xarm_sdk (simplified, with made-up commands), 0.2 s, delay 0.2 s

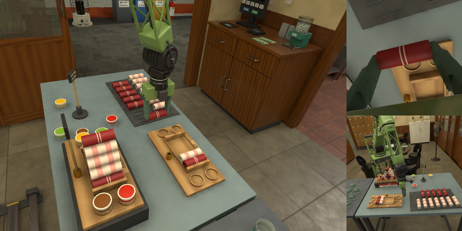R 832 -15 76, 0 0 -100, 88 -47 0, 77. Base. Camera 255 -402 595, 70 38 -60, 53 -84 9
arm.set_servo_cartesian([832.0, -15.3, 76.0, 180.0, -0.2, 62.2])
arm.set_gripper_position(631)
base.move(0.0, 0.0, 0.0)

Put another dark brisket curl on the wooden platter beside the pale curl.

arm.set_servo_cartesian([802.9, -107.4, 86.8, 179.9, -0.1, 61.5])
arm.set_gripper_position(615)
base.move(0.1, 0.1, 0.0)
